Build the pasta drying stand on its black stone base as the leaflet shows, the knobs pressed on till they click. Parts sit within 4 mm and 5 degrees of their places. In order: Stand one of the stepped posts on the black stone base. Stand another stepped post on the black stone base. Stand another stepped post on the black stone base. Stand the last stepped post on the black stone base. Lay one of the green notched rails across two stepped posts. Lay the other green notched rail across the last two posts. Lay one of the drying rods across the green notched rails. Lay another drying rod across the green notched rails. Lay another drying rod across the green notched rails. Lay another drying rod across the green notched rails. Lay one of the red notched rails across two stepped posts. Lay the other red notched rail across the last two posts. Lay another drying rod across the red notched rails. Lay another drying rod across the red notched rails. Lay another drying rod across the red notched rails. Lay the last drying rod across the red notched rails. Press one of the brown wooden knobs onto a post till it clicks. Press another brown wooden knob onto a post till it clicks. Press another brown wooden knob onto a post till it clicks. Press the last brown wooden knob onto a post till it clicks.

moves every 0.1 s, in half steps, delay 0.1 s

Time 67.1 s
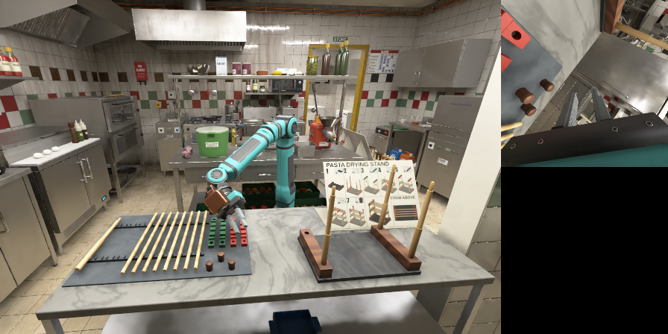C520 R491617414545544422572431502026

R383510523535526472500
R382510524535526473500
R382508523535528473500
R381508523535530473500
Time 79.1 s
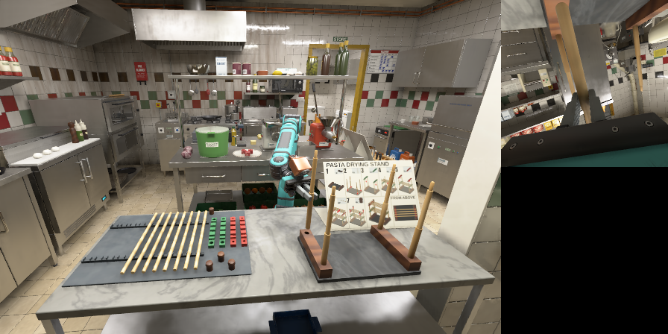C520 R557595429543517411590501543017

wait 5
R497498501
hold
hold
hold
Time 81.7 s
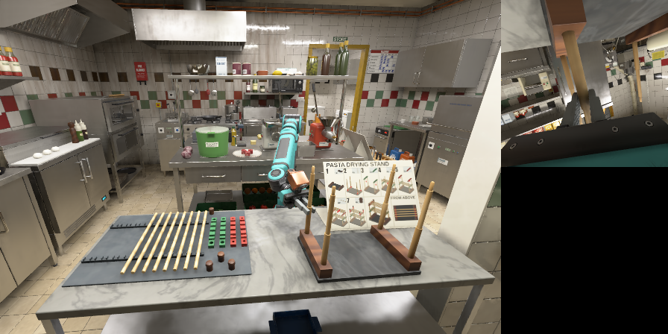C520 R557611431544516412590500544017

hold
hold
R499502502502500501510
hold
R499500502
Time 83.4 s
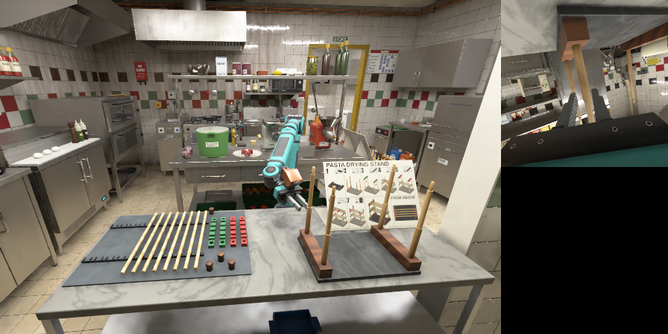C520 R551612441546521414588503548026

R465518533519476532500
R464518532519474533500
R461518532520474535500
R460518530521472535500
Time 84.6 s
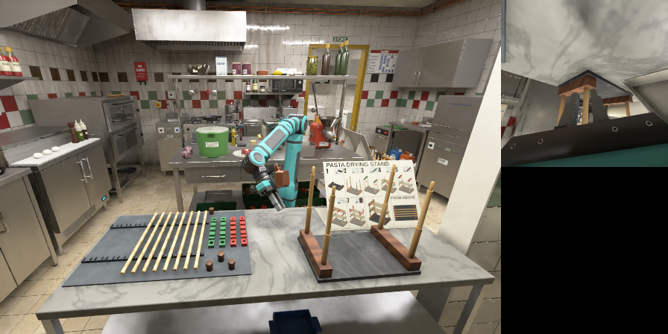C520 R532621454549571450551523583022

R423520513523470538500
R414520510522472536500
R405520505522472537500
R394520501522472537500
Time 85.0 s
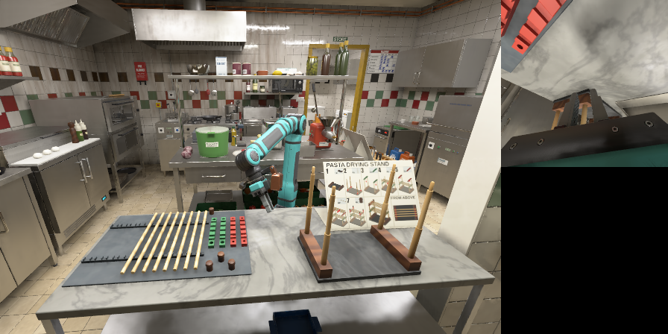C520 R518625456539586468531521593022

R384520495522472539500
R374518490520472538500
R365520486520472539500
R360520482520472537500
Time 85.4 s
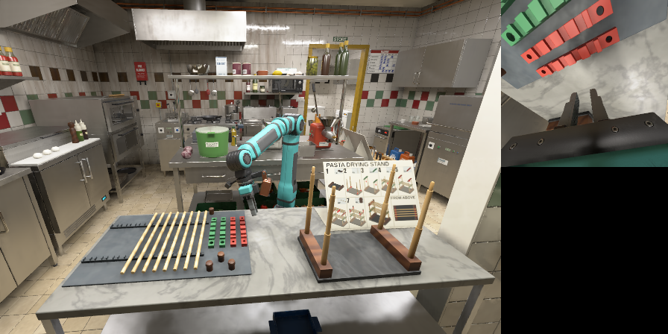C520 R503628455526595482515515598022

R361520478520472538500
R368518478520474535500
R394514482514480530500
R422510486512486520500
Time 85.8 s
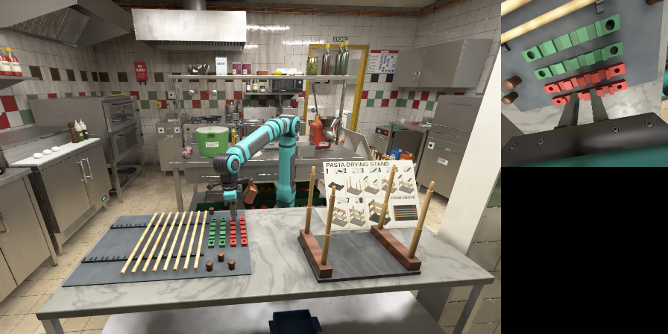C520 R479632452507600496496504600022

R456504494505492512500
hold
hold
hold
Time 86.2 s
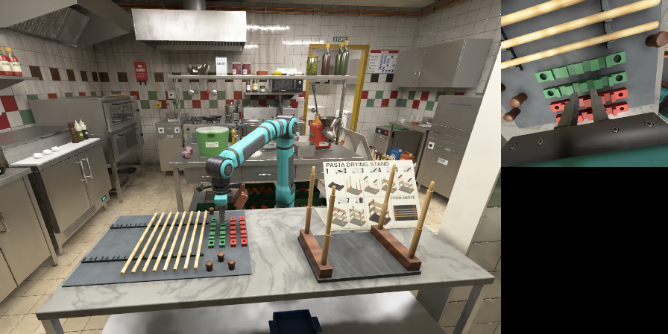C520 R472633450500600500491500600022

R500498502
hold
R500500502
R502506502
R502518502
R502534502
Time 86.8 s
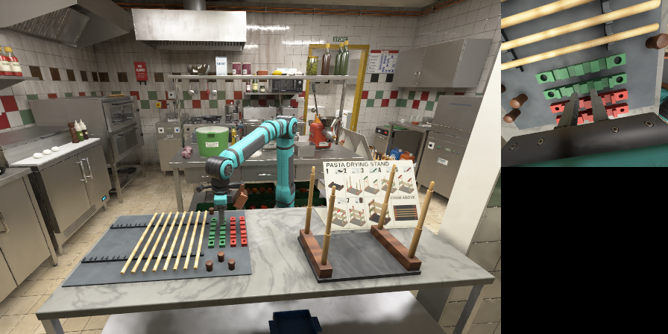C520 R471634450500600500491500600022

R502548502
R502548502500498502500
R504540502
R502524502
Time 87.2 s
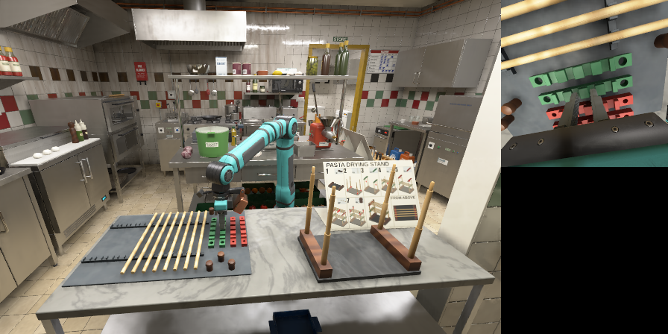C520 R471641450500600500491500600022

R502510502500500500500
hold
hold
R502498502500500500487
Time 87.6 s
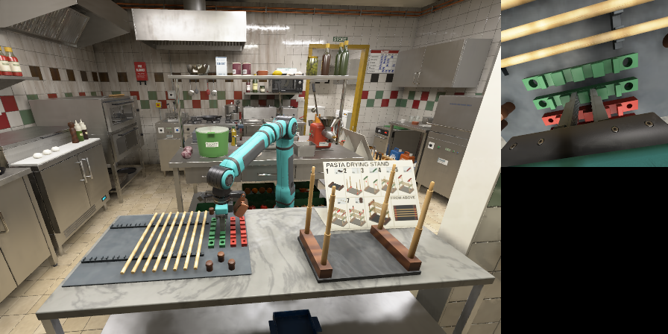C520 R472643450500600500490500600022

hold
hold
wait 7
R502484504
R502466502
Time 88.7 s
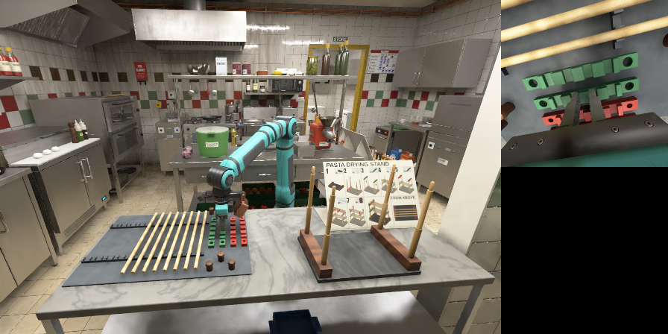C520 R472643450500600500490500600017

R506436503
R512412501
R533392495
R557382492
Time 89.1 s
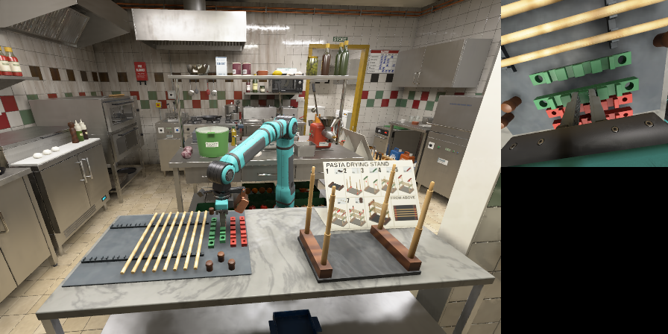C520 R472636450500600500490500600017

R580376488
R592376485
R598378486
R600382484
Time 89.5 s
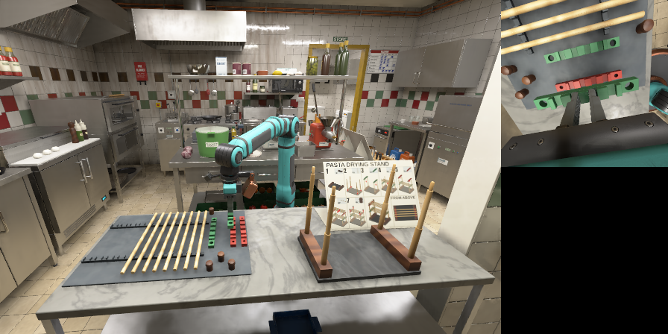C520 R482618448499600500490500600017

R602384484
R602384484
R604384484
R606386484
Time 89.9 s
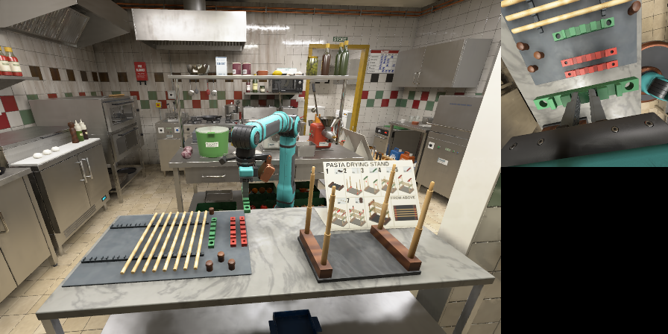C520 R500598445499600500490500600017

R608388482
R608390482
R610392483500498498500
R612394483
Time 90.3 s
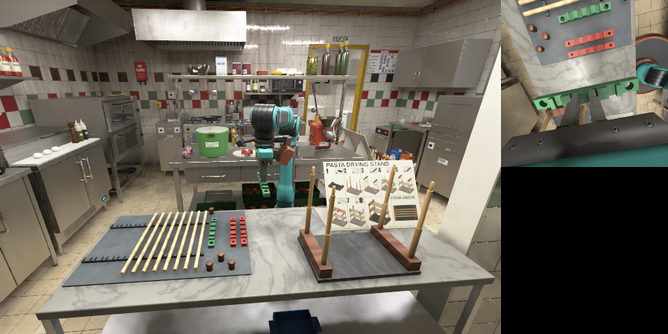C520 R516581442499600500490500600017

R616398483
R620402482
R625408481
R629416481
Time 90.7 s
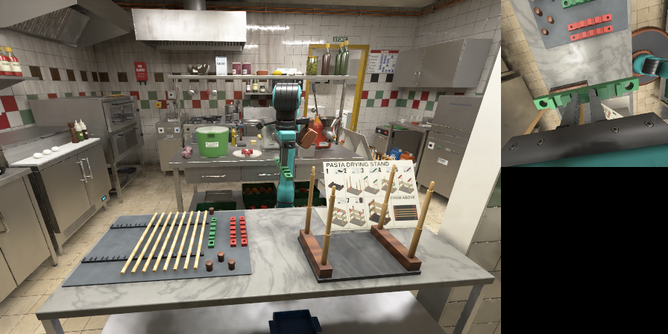C520 R534565438500600500490500599017

R635428482
R641444483
R647466481
R651486480
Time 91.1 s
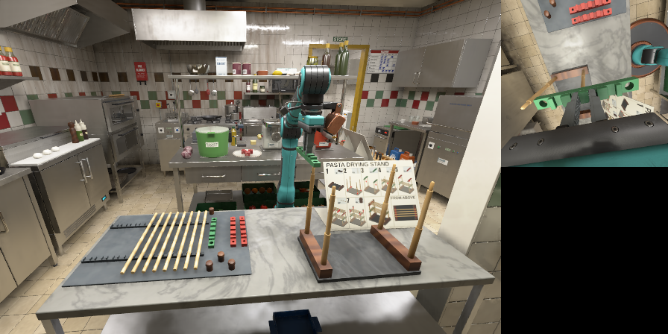C520 R552555436499600500490500599017

R653504480
R653514480498498500500
R653518480
R653516480
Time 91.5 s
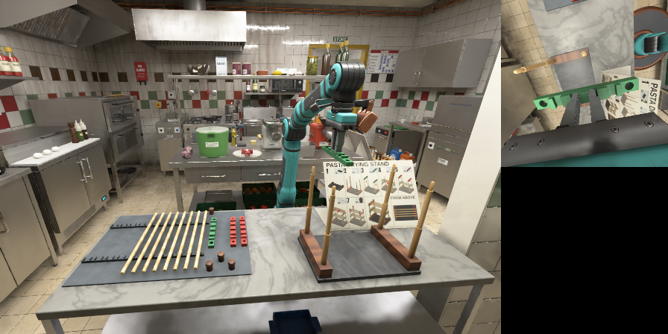C520 R575554432499600500489499599017

R653512479
R654510477500500498500
R654506475
R652504475
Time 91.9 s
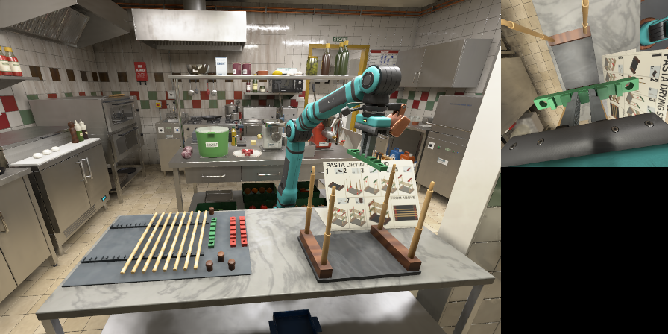C520 R598556429499600500489500599017

R648502476
R637500479
R610500484
R580500489
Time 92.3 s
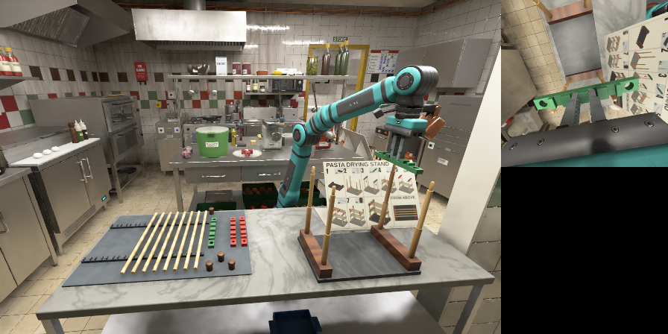C520 R624557424499600500489500599017

R545498495
R520498498
hold
hold
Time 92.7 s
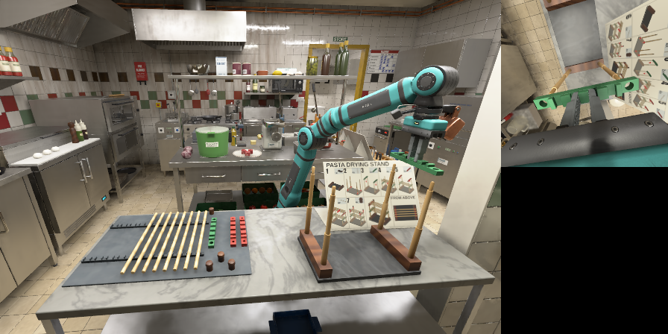C520 R632557423500600500489500599017

hold
hold
hold
R496496502
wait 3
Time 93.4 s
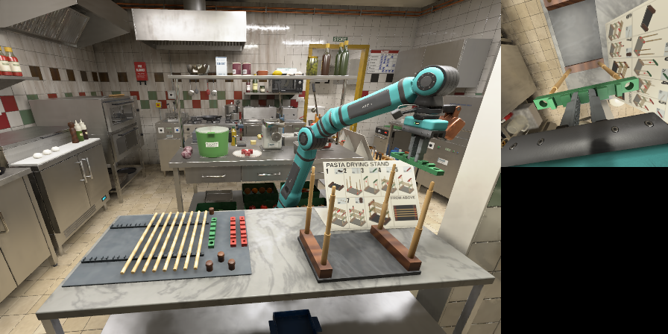C520 R632557423500600500489500599017

hold
R500508500
R500518500500502500500
R500532500
R500540502
R500544502500500500500
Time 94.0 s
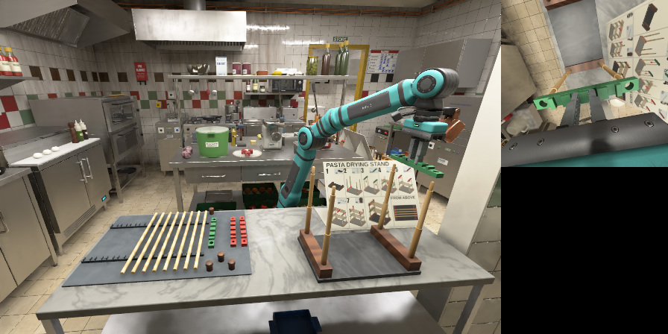C520 R632561422500600500490500599017

R498544502
R498540502
R498534502
R500520502
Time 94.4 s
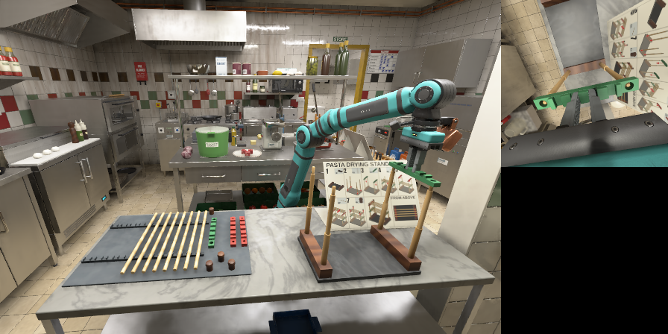C520 R632567422499600500489500599017

R500510502
hold
hold
hold
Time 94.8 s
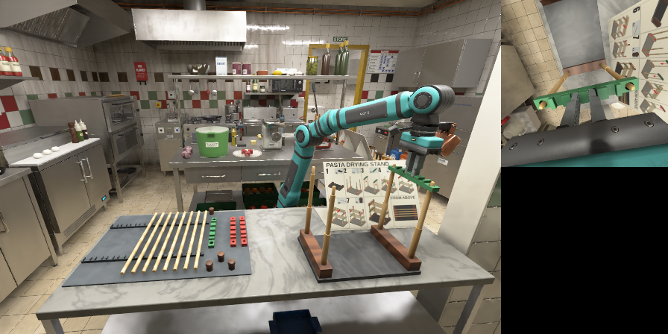C520 R632570422500600500489500599017

hold
hold
R500502502
R500508502
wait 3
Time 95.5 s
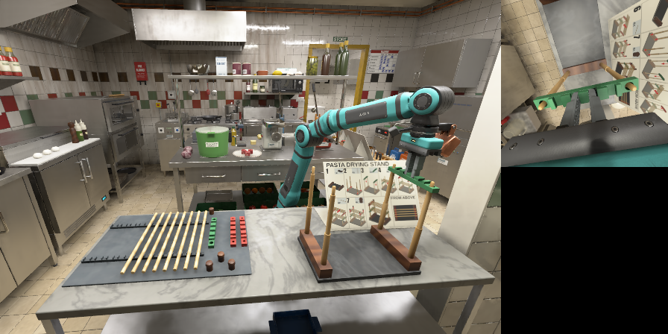C520 R632571422500600500489500599017

hold
R498498502
R498494502
R498492502
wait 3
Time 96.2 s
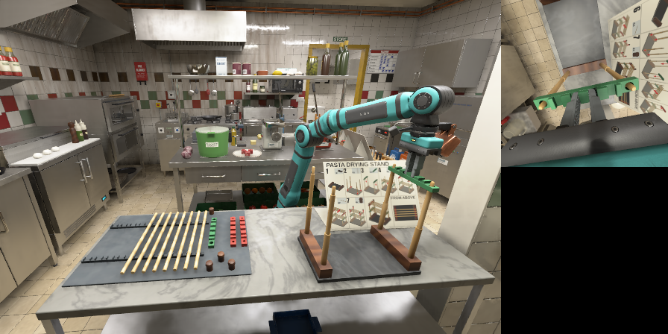C520 R632570422500600500489500599017

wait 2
R500498504
R500502504
R500506504
R500506502
hold
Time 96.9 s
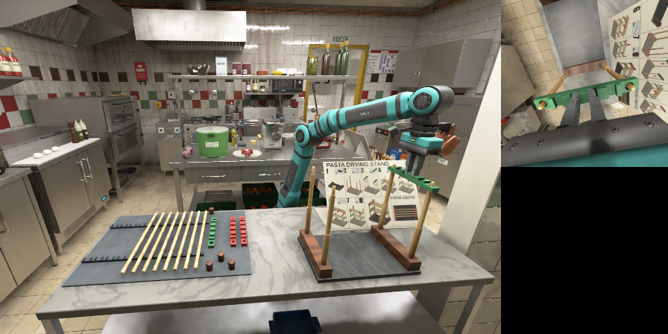C520 R632570422500600500489500599017

hold
hold
hold
R498510502
R498526502
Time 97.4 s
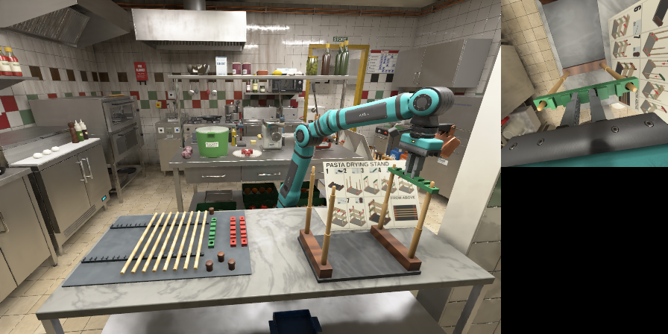C520 R632571422500600500489500599017

R498552502
R500574502
R500592502
R500600502
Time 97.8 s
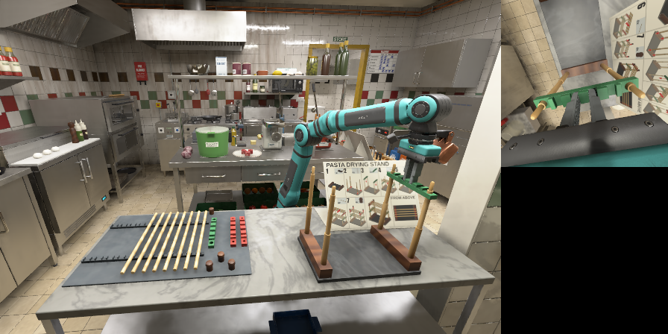C520 R632578422499600500489500599017

R500600504
R498596504
R500582502
R498562502
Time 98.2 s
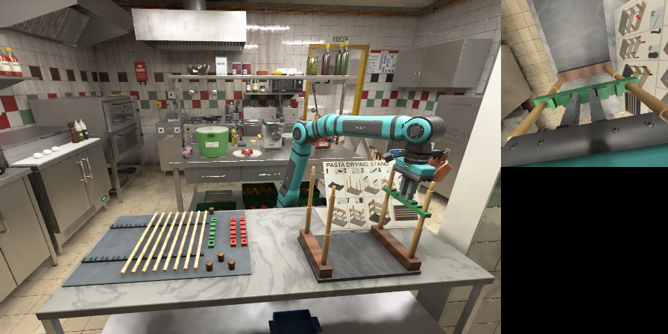C520 R632593422499600500489500599017

R500542502
R498526504
R500514502
hold
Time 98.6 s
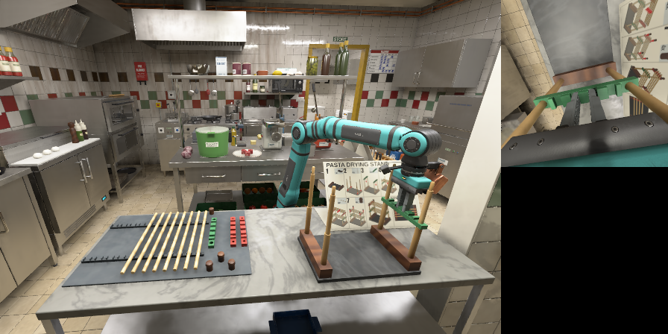C520 R632602422500600500489500599017

hold
hold
R498500502500500500510
R498500502500500500505
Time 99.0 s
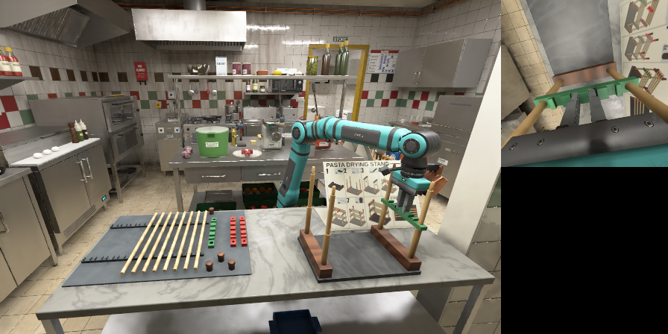C520 R632603422500600500489500599024

hold
hold
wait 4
R500486502
R500468502
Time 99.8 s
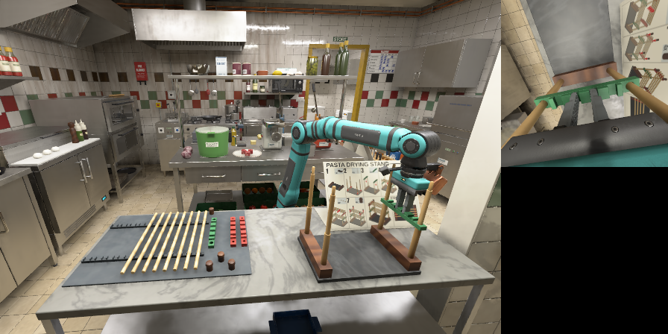C520 R632603422500600500489500599022

R500440502
R498414504
R490398503
R477392506
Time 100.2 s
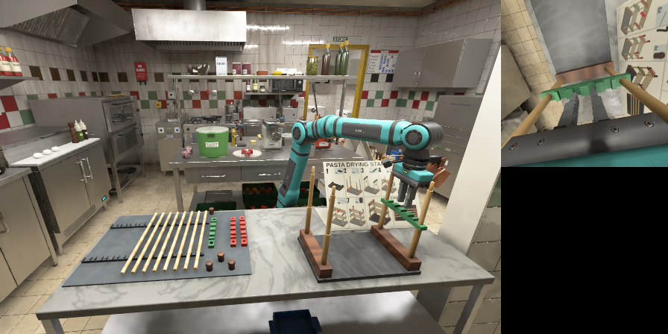C520 R632592422500600500489500599022

R445396508
R414404513
R385414518
R371422520
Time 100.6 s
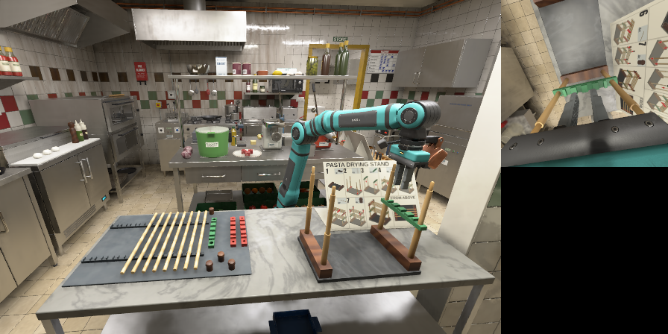C520 R624579423500600500489500599022

R365430522
R363436521
R359440521
R357444523
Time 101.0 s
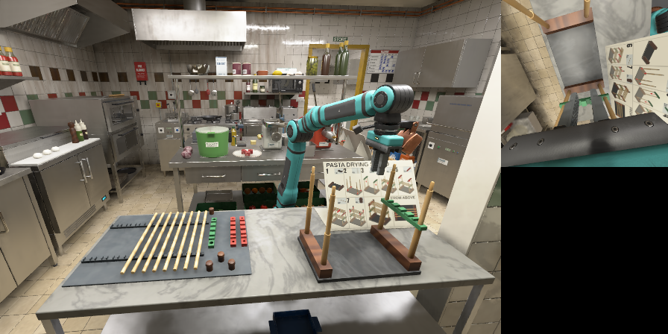C520 R600567427500600500489500599022

R355452523
R355458523
R353466524
R353474522
